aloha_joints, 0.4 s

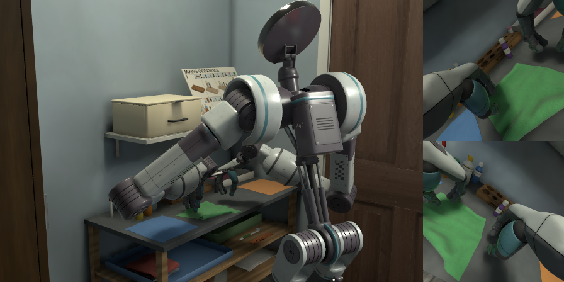R joints 34 23 -36 126 17 -86 22, 553 -24 69, 0 -1 -100, 91 42 0, 24, tips 21 36 153, 30 80 155, 6 81 154. L joints 39 52 -54 133 7 -81 68, 519 173 39, 8 3 -100, -100 -4 -8, 24, tips 21 -36 153, 30 -80 154, 6 -81 154. Torso joints 510. Base. Camera -1296 1068 718, 86 -47 -19, -48 -88 0
[0.687, 0.914, -0.947, 2.323, 0.130, -1.414, 1.187, 0.21, 0.021, -0.036, 0.153, 0.030, -0.080, 0.154, 0.006, -0.081, 0.154, 0.585, 0.410, -0.621, 2.194, 0.294, -1.508, 0.375, 0.20, 0.021, 0.036, 0.153, 0.030, 0.080, 0.155, 0.006, 0.081, 0.154, 0.510, 0.000, 0.000, 0.000]

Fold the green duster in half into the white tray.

[0.671, 0.908, -0.955, 2.307, 0.111, -1.398, 1.192, 0.21, 0.021, -0.036, 0.153, 0.030, -0.080, 0.154, 0.006, -0.081, 0.155, 0.584, 0.410, -0.622, 2.194, 0.292, -1.508, 0.376, 0.20, 0.021, 0.036, 0.153, 0.030, 0.079, 0.155, 0.006, 0.080, 0.155, 0.510, 0.000, 0.000, 0.000]
